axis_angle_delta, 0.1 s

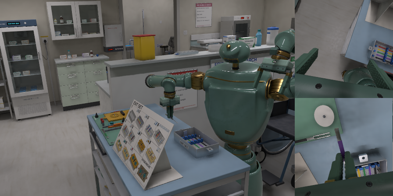R 373 -288 124, 0 -1 -100, -86 51 0, 7. L 477 262 389, 41 -17 -90, -38 -93 1, 110. Base. Camera 1574 505 679, -75 -60 -29, -61 79 -5

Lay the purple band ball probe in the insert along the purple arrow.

right position: 0.4 6.4 -0.8; rotation: 0.72 -0.26 0.65 0.7; gripper: 0.0
base: 0.0 0.0 0.0
